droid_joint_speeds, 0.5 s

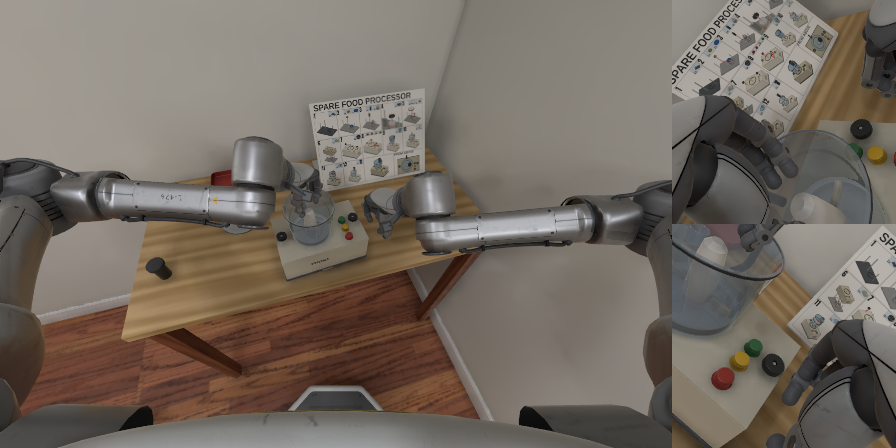R joints 58 56 -82 131 28 -63 72, 542 -102 154, 0 0 -100, 88 48 0, 15, tips 16 29 122, 18 73 124, 7 47 80, -11 44 71. L joints 63 51 -75 131 35 -75 74, 563 71 214, 2 1 -100, -92 40 -1, 36, tips 14 -24 135, 26 -77 135, 7 -77 135, -11 -43 71. Torso joints 835. Base. Head 0 52. Camera 132 0 687, 62 0 -79, 0 -100 0

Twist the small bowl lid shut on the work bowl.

[0.00, 0.00, 0.00, 0.00, 0.00, 0.00, 0.00, 0.86, 0.000, 0.000, 0.000, 0.000, 0.000, 0.000, 0.000, 0.000, 0.000, 0.000, 0.000, 0.000, 0.04, 0.02, 0.03, 0.03, 0.07, -0.03, 0.00, 0.65, 0.000, 0.000, 0.000, 0.000, 0.000, 0.000, 0.000, 0.000, 0.000, 0.000, 0.000, 0.000, 0.000, 0.000, 0.000, 0.000, 0.00, 0.00]
